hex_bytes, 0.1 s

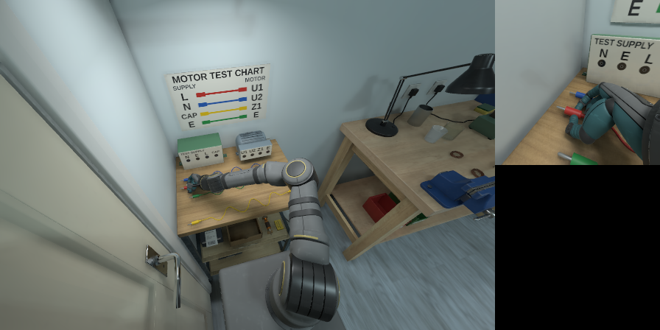R -270 691 489, -64 75 -17, -25 0 97, 3, tips 14 27 90, 15 47 92, 5 36 56. Base. Head -14 48. Camera 693, 0 74 67, 100 0 0

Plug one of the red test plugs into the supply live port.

83781D77C7948168A5FE48008008008008008008018077EC800800800800800
